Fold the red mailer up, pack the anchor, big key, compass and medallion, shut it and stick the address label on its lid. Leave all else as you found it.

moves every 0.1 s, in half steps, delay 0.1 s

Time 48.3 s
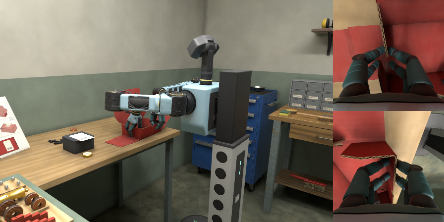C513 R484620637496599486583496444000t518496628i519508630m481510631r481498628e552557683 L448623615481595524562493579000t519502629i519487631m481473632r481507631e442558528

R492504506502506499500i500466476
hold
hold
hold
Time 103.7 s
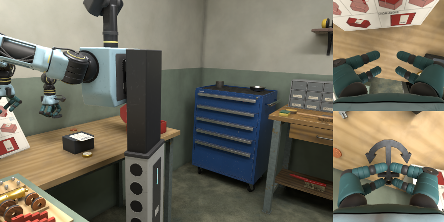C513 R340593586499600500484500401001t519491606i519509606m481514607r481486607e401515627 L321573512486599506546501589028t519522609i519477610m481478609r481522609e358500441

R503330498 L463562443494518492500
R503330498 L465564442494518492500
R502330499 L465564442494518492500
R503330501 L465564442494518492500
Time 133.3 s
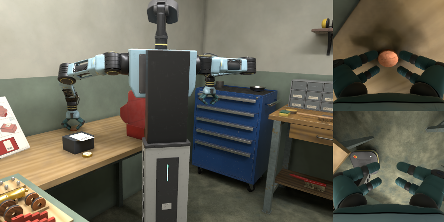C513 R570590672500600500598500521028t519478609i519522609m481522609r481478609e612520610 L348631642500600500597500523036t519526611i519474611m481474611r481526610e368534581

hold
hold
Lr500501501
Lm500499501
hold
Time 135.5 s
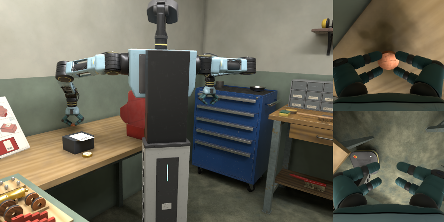C513 R570590672500600500598500521028t519478609i519522609m481522609r481478609e612520610 L347621642500600501597500523022t519519608i519481608m481481608r481518608e367531578

L533358509508500502500i500506497
L564376519508500502500m500506496
L596404531508500502500e495472489
L622432540
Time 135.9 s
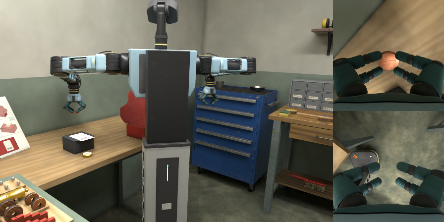C513 R570590672500600500598500521028t519478609i519522609m481522609r481478609e612520610 L353600644499600506597500523022t519519608i519481608m481481608r481518608e364524569

L638452546506500501500
L644464547506500501500
L646468545506500501500
L647468547507500500500
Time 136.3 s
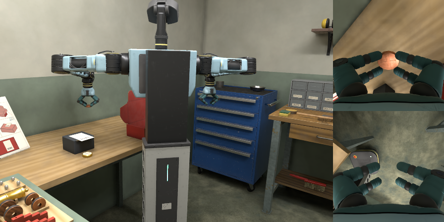C513 R571590672500600500598500521028t519478609i519522609m481522609r481478609e612520610 L377592652497599510597501523022t519519608i519481608m481481608r481518608e365521573

L647466547507500500500
L644462547507500500500
L641454546507500500500e527486586
L636444545507502500500
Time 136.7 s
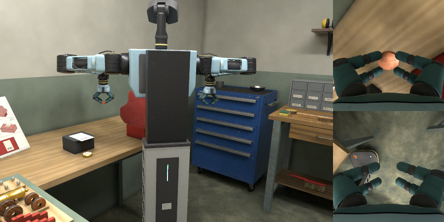C513 R571590672500600500598500521028t519478609i519522609m481522609r481478609e612520610 L397587659496599513597501523022t519519608i519481608m481481608r481518608e367521582

L632434543508502502500
L629428540508502502500
L628422541510500500500
L627420539510500500500
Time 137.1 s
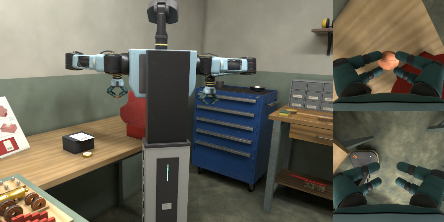C513 R571590672500600500598500521028t519478609i519522609m481522609r481478609e612520610 L421576667495598518598501522022t519519608i519481608m481481608r481518608e374517598

L625420540510500500500
L625420540508500502500
L625420540508500502500
L625418540510500500500
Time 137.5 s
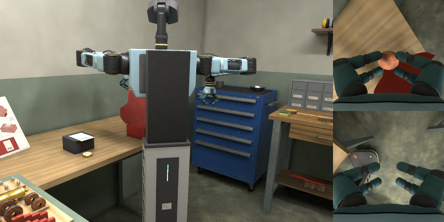C513 R571590672500600500598500521028t519478609i519522609m481522609r481478609e612520610 L438565673495597522597500522022t519519608i519481608m481481608r481518608e382514608

L625418537510500500500
L604432531510500500500
L569456518
hold
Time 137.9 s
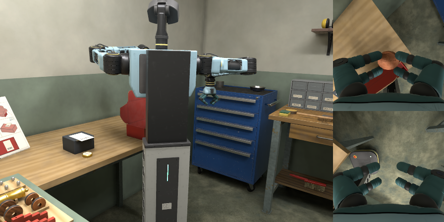C513 R571590672500600500598500521028t519478609i519522609m481522609r481478609e612520610 L458552680494596526597500523021t519519608i519481608m481481608r481518608e399507621

hold
hold
hold
hold
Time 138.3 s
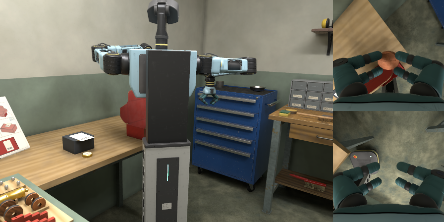C513 R571590672500600500598500521028t519478609i519522609m481522609r481478609e612520610 L459551680494596527597500523021t519519608i519481608m481481608r481518608e400507621

hold
L498498497
hold
L495498496
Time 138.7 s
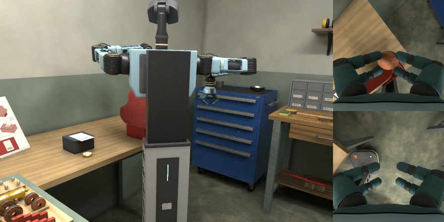C513 R571590672500600500598500521028t519478609i519522609m481522609r481478609e612520610 L459551680494596527597500522021t519519608i519481608m481481608r481518608e400507621

hold
hold
hold
B499498503
B495492511
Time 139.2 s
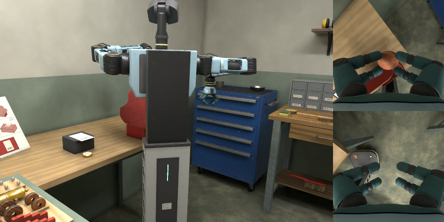C513 R571590672500600500598500521028t519478609i519522609m481522609r481478609e612520610 L459551680494596527597500522021t519519608i519481608m481481608r481518608e400507621

B490483524
B484474537
B479465548
B475458558
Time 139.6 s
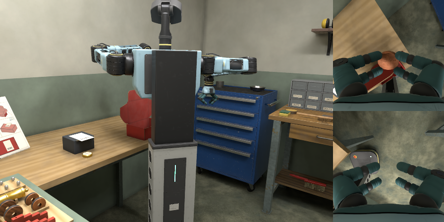C513 R570590676500600500595500531028t519478609i519522609m481522609r481478609e618520617 L458551673492596526595499532021t519519608i519481608m481481608r481518608e405506608

B473451567
B471446574
Lm500507495r500495498 B469442578
B468441581
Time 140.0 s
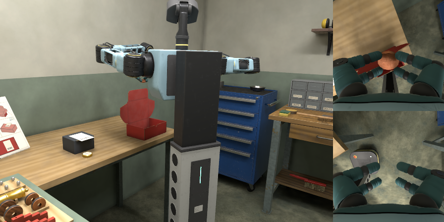C513 R568590682500600500588500547028t519478609i519522609m481522609r481478609e624520630 L459551659487596525588500548021t519519608i519481608m481481608r481518608e416507590

B467440582
B468442580
B469445576
B472449570
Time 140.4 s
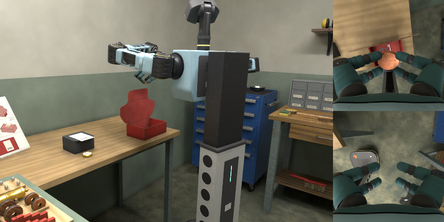C513 R565590690500600500573500568028t519478609i519522609m481522609r481478609e632520657 L465551640481596521573500569021t519519608i519481608m481481608r481518608e443507559

B475454563
B479462553
B483470542
B487479530
